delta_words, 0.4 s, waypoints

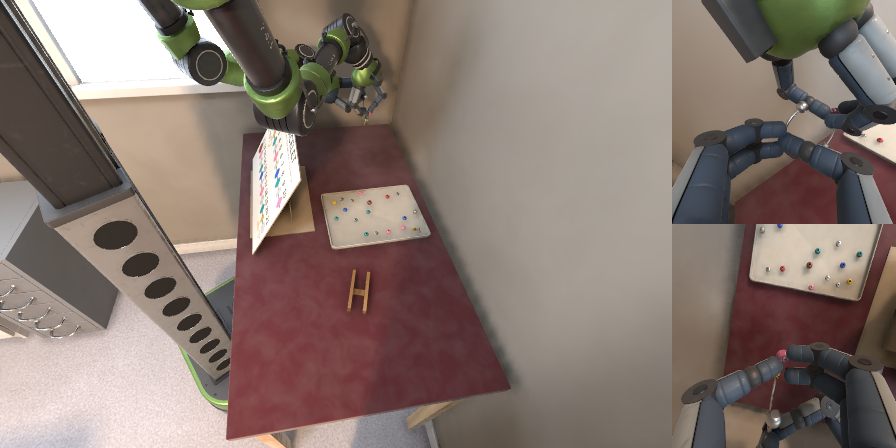R 111 518 874, 12 98 -16, -89 3 -45, 2, tips 0 -11 130, 12 11 131, -12 7 129. L 102 501 936, 97 14 -20, -24 47 -85, 0, tips 0 3 129, 12 -6 132, -12 -6 132. Base. Camera 732, 2 77 64, 100 -2 0

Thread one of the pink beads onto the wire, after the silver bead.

R right 0 tipaway 0 close 2t500502499i500495497m500500500 L down 1 near 1 tipaway 0t500495497i500504497m500505497 B500500500
